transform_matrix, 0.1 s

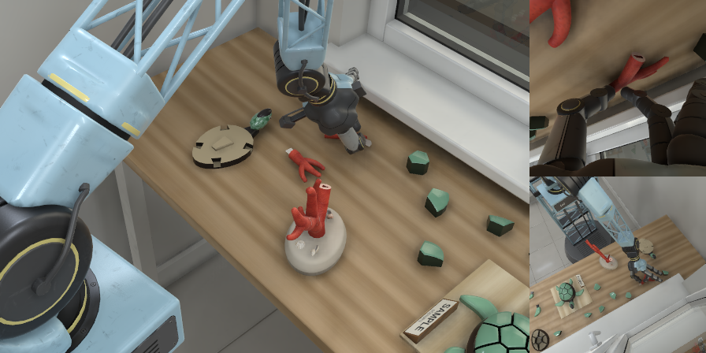R 818 62 37, 56 -13 -82, 60 74 30, 8, tips 0 -17 176, 30 123 159, 0 15 179, -30 122 159. Base. Camera -104 -457 945, 55 45 -71, 64 -77 1
matrix: -0.571 0.603 0.557 0.818 0.660 0.741 -0.125 0.062 -0.488 0.296 -0.821 0.037; gripper: 0.008; thumb: 0.000 -0.017 0.176; index: 0.030 0.123 0.159; middle: 0.000 0.015 0.179; ring: -0.030 0.122 0.159
base: 0.000 0.000 0.000

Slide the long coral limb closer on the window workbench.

matrix: -0.632 0.529 0.566 0.817 0.602 0.795 -0.071 0.059 -0.488 0.296 -0.821 0.035; gripper: 0.007; index: 0.030 0.125 0.157; middle: 0.000 0.014 0.179; ring: -0.030 0.125 0.156
